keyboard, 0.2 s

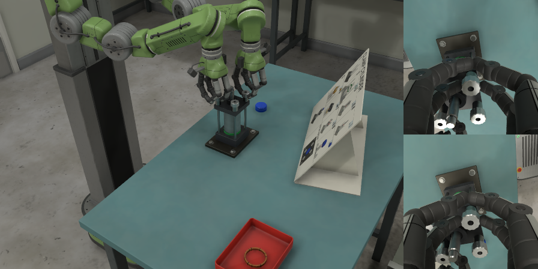R -1 747 1164, 0 100 0, -66 0 75, 0, tips 18 -8 142, 18 3 140, -18 17 145, -18 -19 146. L 115 749 1201, 0 100 0, 66 1 -75, 0, tips 18 8 142, 18 -3 140, -18 -17 146, -18 19 146. Base. Camera 935, -3 61 79, 100 5 0

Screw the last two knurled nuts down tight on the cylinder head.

R> a4 f1 w6 e23 L> d3 r1 s7 e24
